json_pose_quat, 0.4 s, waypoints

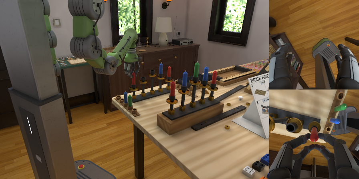R 462 -132 181, 1 1 -100, -99 17 -1, 15, tips 18 -15 146, 18 16 145, -18 6 146, -18 -4 146. L 129 464 99, 0 0 -100, 70 -71 0, 126, tips 18 74 147, 18 -74 147, -18 -74 147, -18 74 147. Base. Camera -508 -865 599, 74 54 -40, 59 -81 -2
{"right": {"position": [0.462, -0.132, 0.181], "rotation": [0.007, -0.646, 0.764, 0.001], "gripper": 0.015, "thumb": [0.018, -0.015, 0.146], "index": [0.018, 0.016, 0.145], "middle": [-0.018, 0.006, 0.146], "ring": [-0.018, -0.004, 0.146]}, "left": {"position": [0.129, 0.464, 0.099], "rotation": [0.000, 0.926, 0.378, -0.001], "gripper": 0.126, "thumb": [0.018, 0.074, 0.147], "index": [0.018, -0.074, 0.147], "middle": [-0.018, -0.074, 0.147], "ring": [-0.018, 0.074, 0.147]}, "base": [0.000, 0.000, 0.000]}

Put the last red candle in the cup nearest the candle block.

{"right": {"position": [0.462, -0.132, 0.175], "rotation": [0.008, -0.646, 0.764, 0.000], "gripper": 0.001, "thumb": [0.018, 0.003, 0.137], "index": [0.018, -0.010, 0.132], "middle": [-0.018, -0.022, 0.129], "ring": [-0.018, 0.024, 0.128]}, "left": {"rotation": [0.000, 0.926, 0.378, 0.000]}}
